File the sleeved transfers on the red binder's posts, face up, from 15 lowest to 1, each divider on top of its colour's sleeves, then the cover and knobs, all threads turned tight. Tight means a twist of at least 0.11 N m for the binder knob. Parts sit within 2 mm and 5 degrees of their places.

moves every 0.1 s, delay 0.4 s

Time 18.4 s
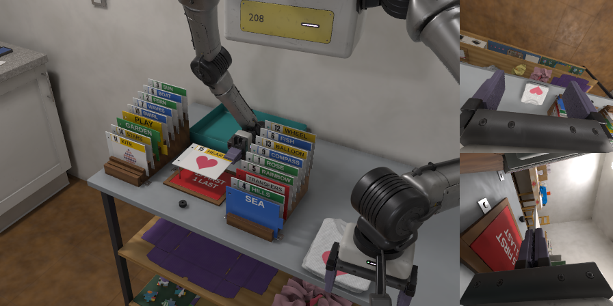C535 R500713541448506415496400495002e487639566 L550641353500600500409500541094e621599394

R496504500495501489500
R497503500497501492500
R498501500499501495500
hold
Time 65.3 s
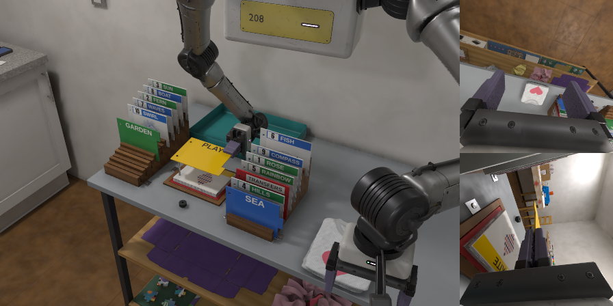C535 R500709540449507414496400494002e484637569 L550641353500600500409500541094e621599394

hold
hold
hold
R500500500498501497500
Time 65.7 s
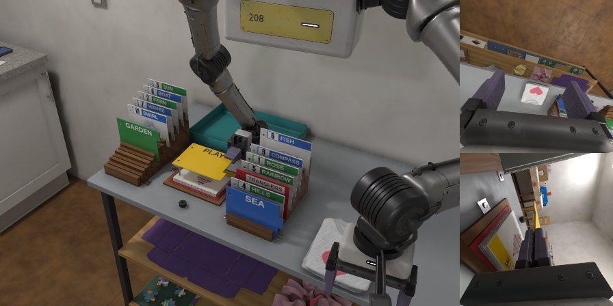C535 R501712541449507414496400494002e487638567 L550641353500600500409500541094e621599394

R499501499496501494500
R498502499495501490500
R497502499494501486500
R496502501494501486500
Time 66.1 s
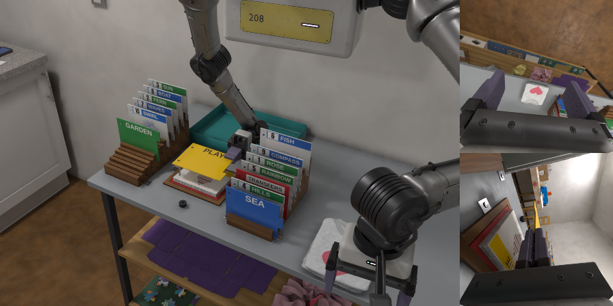C535 R500713541448507415495400495002e487638567 L550641353500600500409500541094e621599394

R496502500495501489500
R498501500497501493500
R499501500498501496500
hold
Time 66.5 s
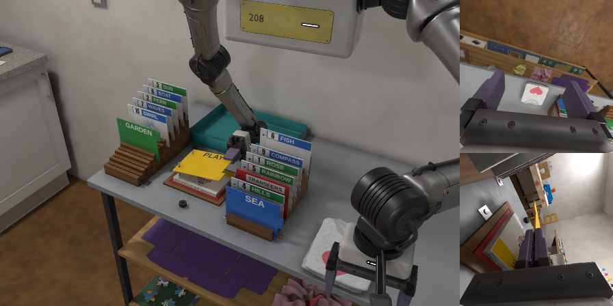C535 R499713541449509415477403504002e486638567 L550641353500600500409500541094e621599394

R500500500500500499500
hold
hold
R500500500500500500516
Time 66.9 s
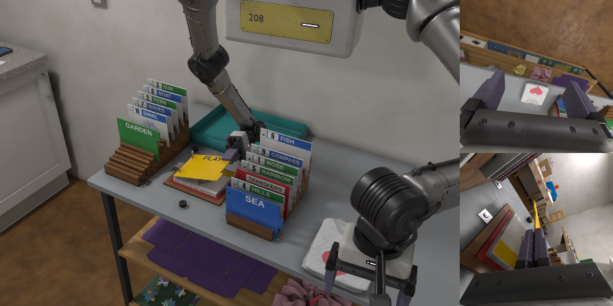C535 R499714541448509415470405507002e485638567 L550641353500600500409500541094e621599394

hold
hold
hold
hold
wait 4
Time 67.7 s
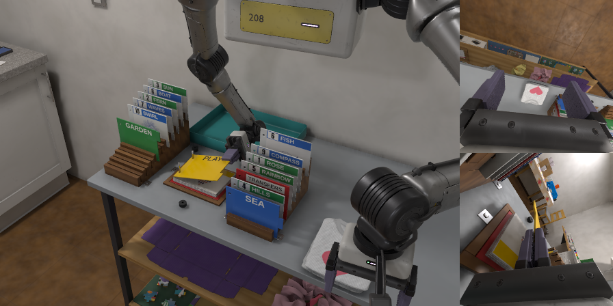C535 R499714541448510415470405507002e485638568 L550641353500600500409500541094e621599394

hold
R503500499
R514500492
R524499486
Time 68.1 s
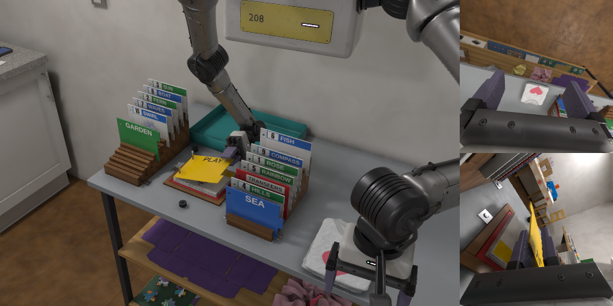C535 R499714541448510415470405507018e485638568 L550641353500600500409500541094e621599394

R520489488
R508478495
R497474502502500499500
R494474503504499498500
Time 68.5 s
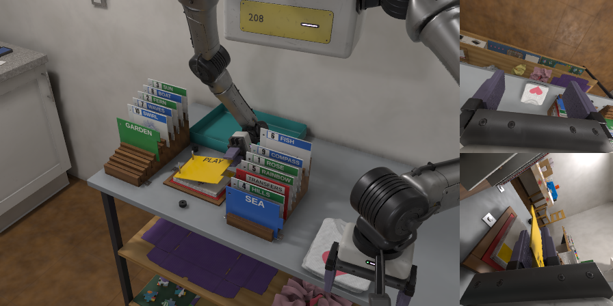C535 R504714538448510415470405507018e488638566 L550641353500600500409500541094e621599394

R492476502505499498500
R489478504507498498500
R486480505509498497500
R483481506511498496500
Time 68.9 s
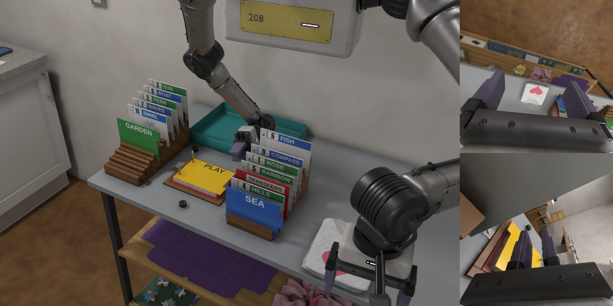C535 R505704537449514415468405504018e478634574 L550641353500600500409500541094e621599394

R481482506511498495500
R480483508512497495500
R479485509513497494500
R478486510514497494500
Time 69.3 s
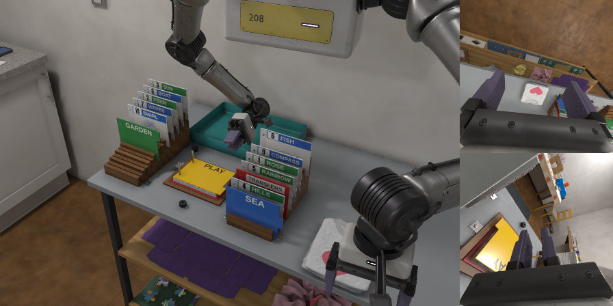C535 R499695539452527417464407491018e463625581 L550641353500600500409500541094e621599394

R477487509515497494500
R476487510516497494500
R475489511516497494500
R475490512516497494500
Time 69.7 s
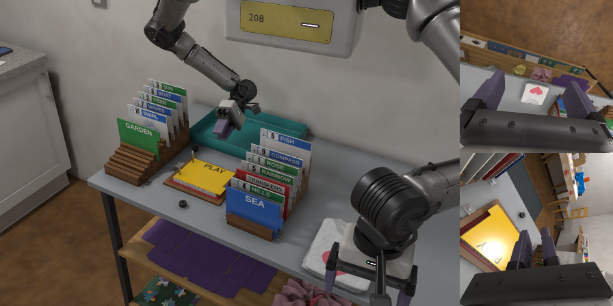C535 R490688542458547422456415472018e447614586 L550641353500600500409500541094e621599394

R475491512516497494500
R474492512516497494500
R474494513516497493500
R475495513517498493500
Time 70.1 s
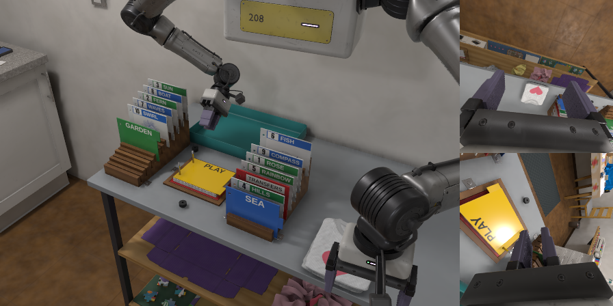C535 R480683547467568434450428451018e431602585 L550641353500600500409500541094e621599394

R476497513517497494500
R476498513516497494500
R476500514515497494500
R477502514515497494500
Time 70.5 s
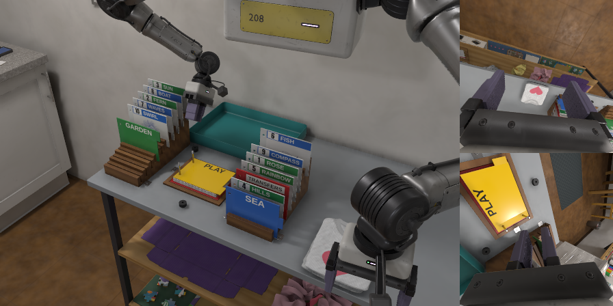C535 R469680553477585452446448434018e417589579 L550641353500600500409500541094e621599394

R479505514514498495500
R480506514513498495500
R481509514512498495500
R481513513511498495500
